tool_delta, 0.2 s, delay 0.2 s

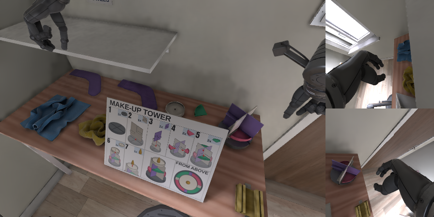R 374 328 276, 0 100 0, 90 1 43, 28, tips 15 25 124, 24 68 126, 6 68 125, -10 40 66, -21 39 60. L -329 218 453, -3 99 -12, 98 5 18, 21, tips 15 -29 125, 24 -65 125, 6 -65 125, -10 -40 66, -21 -39 59. Base. Head 7 48. Camera 671, 0 75 66, 100 0 0

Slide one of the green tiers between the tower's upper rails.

R500500500500500500501t500500500m500500500r500500500l501500500 L500500500500500500501t500500500i500499500m500499501r500500500l500500500 B500500622
